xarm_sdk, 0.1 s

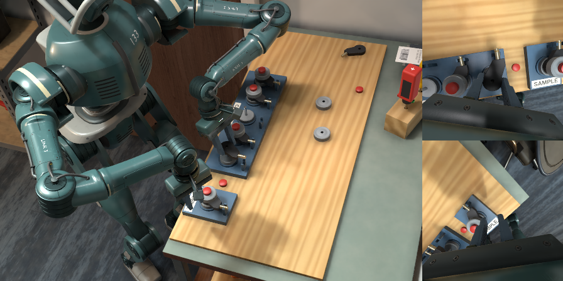R 424 -81 121, 1 0 -100, -18 -98 0, 24. L 342 127 94, 26 1 -97, 2 -100 0, 38. Base. Camera 1190 -576 1390, -52 40 -75, 71 69 -12
right.set_servo_cartesian([424.0, -81.0, 120.8, -179.9, -0.5, -10.5])
right.set_gripper_position(183)
left.set_servo_cartesian([341.7, 126.6, 93.6, -179.8, -15.1, 1.3])
left.set_gripper_position(293)
base.move(0.0, 0.0, 0.0)

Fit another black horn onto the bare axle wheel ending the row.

right.set_servo_cartesian([423.9, -80.7, 120.7, -179.8, -0.5, -10.5])
left.set_servo_cartesian([341.7, 126.5, 90.4, -179.9, -15.1, 1.3])
left.set_gripper_position(221)
base.move(0.1, 0.0, 0.0)
